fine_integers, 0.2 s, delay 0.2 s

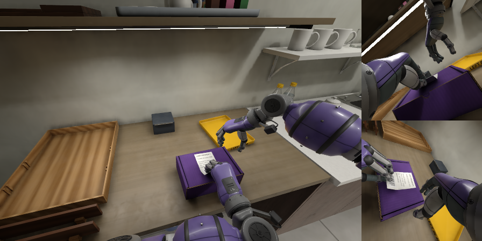R 511 -214 126, -3 -4 -100, 54 84 -5, 56, tips 15 12 124, 21 82 126, 4 83 125, -12 83 122. L 420 -135 102, 74 16 -66, -63 -17 -75, 0, tips 16 -39 124, 21 -49 124, 4 -50 125, -12 -48 122. Base. Camera 105 -3 532, 82 -3 -57, -4 -100 0
51061,-21449,12601,-8815,-29997,734,5590,1513,1152,12438,2117,8221,12554,417,8263,12548,-1224,8274,12151,42020,-13453,10232,-18891,14686,-6999,0,1555,-3878,12443,2051,-4862,12440,387,-5016,12529,-1186,-4784,12199,0,0,0

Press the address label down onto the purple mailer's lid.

51081,-21444,12596,-8814,-29997,735,5630,1527,1129,12439,2120,8201,12554,414,8256,12553,-1226,8256,12149,42158,-13686,10203,-19100,14296,-6799,0,1879,-6055,11548,1990,-3857,12038,457,-4290,12141,-1142,-4410,12010,-4,-11,1
